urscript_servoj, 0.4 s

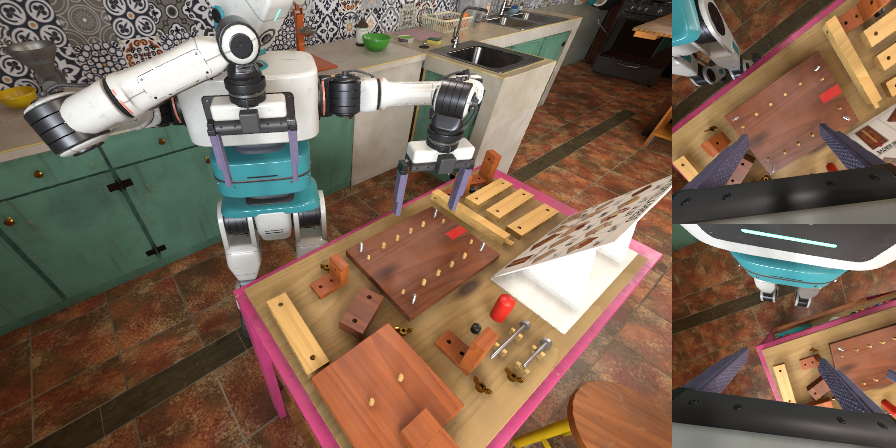R joints 105 7 -68 103 -69 108 -78, 305 17 289, 0 0 -100, 0 100 0, 128. L joints 100 84 -82 120 101 -106 37, 342 388 193, 0 0 -100, 0 100 0, 128. Torso joints 381. Base. Camera 889 79 678, -72 12 -68, 16 99 1
servoj([1.8410, 0.1294, -1.1909, 1.8015, -1.1964, 1.8934, -1.3558]) # right
rq_move(0) # right
servoj([1.7529, 1.4658, -1.4273, 2.0891, 1.7564, -1.8428, 0.6513]) # left
rq_move(0) # left
set_torso([0.381])
set_base([0.000, 0.000, 0.0000])

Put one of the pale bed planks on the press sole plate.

servoj([1.8423, 0.1268, -1.1918, 1.7996, -1.1961, 1.8943, -1.3551]) # right
servoj([1.7527, 1.4723, -1.4264, 2.0901, 1.7550, -1.8411, 0.6456]) # left
set_base([0.000, 0.000, -0.0655])
